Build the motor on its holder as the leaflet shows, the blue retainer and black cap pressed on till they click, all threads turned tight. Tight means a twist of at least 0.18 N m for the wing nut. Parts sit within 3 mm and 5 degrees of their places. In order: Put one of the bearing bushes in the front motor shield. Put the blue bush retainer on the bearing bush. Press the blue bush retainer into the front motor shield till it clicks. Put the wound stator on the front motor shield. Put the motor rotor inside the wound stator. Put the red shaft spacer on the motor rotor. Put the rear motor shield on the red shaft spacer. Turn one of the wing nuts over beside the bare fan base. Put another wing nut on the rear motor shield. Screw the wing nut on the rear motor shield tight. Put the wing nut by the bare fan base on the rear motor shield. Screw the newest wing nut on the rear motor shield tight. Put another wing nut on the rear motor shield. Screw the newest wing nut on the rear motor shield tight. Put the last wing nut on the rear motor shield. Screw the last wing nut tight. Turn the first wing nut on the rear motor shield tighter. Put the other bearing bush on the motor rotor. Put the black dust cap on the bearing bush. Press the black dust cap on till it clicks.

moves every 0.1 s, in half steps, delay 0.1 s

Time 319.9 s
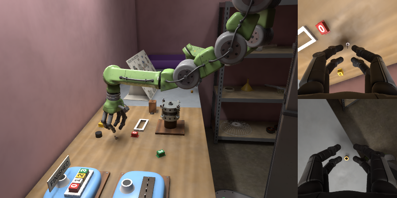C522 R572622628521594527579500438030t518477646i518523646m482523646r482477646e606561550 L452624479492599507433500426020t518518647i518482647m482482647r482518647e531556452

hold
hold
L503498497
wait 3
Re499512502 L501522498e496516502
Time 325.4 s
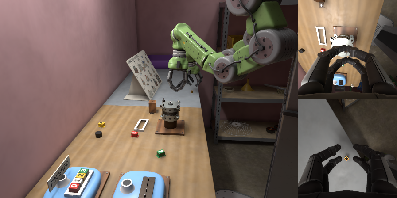C522 R572622628521594527579500438030t518477646i518523646m482523646r482477646e606563550 L527588505492599490599507489000t518502645i518492646m482497645r482505645e569552449

L513548503501488498500e501532498
L504542501501496498500
L501524498
hold
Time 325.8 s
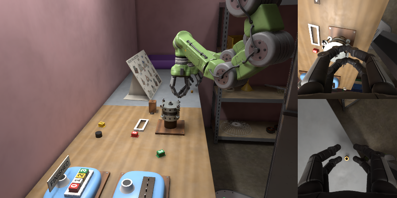C522 R572622628521594527579500438030t518477646i518523646m482523646r482477646e606563550 L530598507493599489600506497000t518502645i518492646m482497645r482505645e570557449

L501500496
Li500554441
hold
L503508497
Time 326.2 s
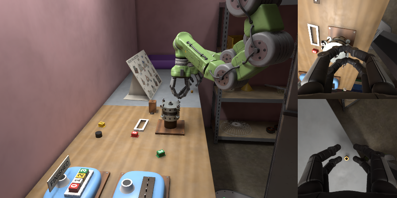C522 R572622628521594527579500438030t518477646i518523646m482523646r482477646e606563550 L530598506493599490600506497000t518502645i518492646m482497645r482505645e570558448

L501516496
L501520496
L501520496
L501512498
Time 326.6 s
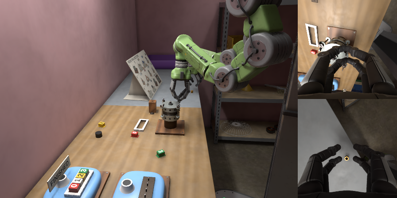C522 R572622628521594527579500438030t518477646i518523646m482523646r482477646e606563550 L530601506493599490600506497000t518502645i518492646m482497645r482505645e570560448

hold
hold
L498500496500548500500
L497500495500598500500
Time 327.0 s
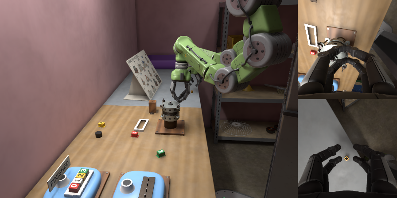C522 R572622628521594527579500438030t518477646i518523646m482523646r482477646e606563550 L530602506493599490600507494000t518502645i518492646m482497645r482505645e570561448

L497500495500622500500
L495500496500622500500
Re499502502 L497500497500622500500t500462468i500554440e512488476
Re500494500 L496500499500622500500e507490485
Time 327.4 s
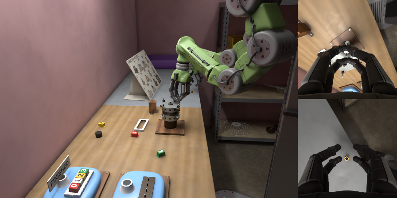C522 R572622628521594527579500438030t518477646i518523646m482523646r482477646e606563550 L528602506488599499561506421000t518502645i518492646m482497645r482505645e573561443

L497500500500622500500
L497500500500622500500
L499500502500622500500
L499500502500622500500
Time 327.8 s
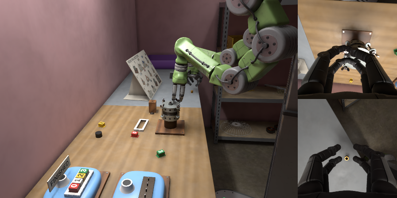C522 R572622628521594527579500438030t518477646i518523646m482523646r482477646e606562550 L527602507492599508478506403000t518502645i518491646m482497645r482505645e575559440

L500500503500622500500
L500500503500624500500
L502500501500624500500
L503500503502622501500
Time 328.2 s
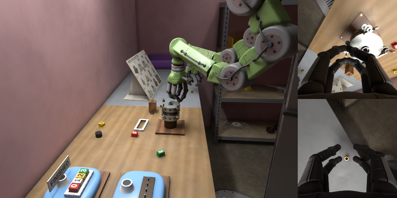C522 R572622628521594527579500438030t518477646i518523646m482523646r482477646e606562550 L528602508502599512411507456000t518502645i518492646m482497645r482505645e574556441

L504500501502622501500
L506500499500622500500
L506500499500624500500
L507500498500624500500
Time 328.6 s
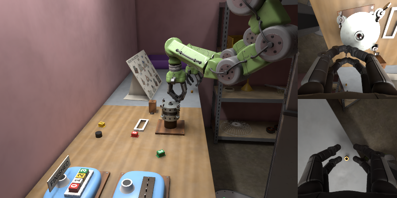C522 R572622628521594527579500438030t518477646i518523646m482523646r482477646e606562550 L529602509510599507409507541000t518502645i518492646m482497645r482505645e571552445

L505500497502622501500e488482518
Re499502502 L505500497502622501500e492490516
L505500494502622501500e493498515
Re499504502 L505500494500624500500e497494510
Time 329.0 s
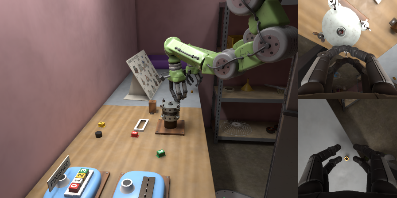C522 R572622628521594527579500438030t518477646i518523646m482523646r482477646e606563550 L530602509512599497473506596000t518502645i518492645m482497645r482505645e568547448

L504500493500624500500e499496507
L504500493500624500500e503500503
L502500491501622498500e507504498
L501500493501622498500t500463469i500554439e509500492
